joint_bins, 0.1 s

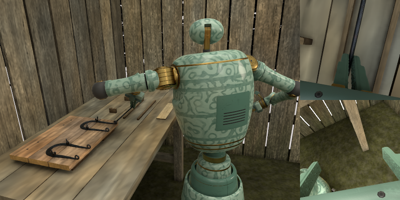R joints -33 55 21 85 -64 65 -114, 338 -476 727, 57 62 -54, 68 -72 -13, 110. L joints 77 71 -78 132 -156 93 -7, 468 301 867, 43 6 -90, -61 -72 -33, 7. Torso joints 249. Base. Camera -999 705 1448, 89 -32 -34, -35 -94 -5

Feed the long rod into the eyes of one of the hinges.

128 128 128 128 128 128 128 255 125 138 130 131 138 120 126 0 128 128 128 128
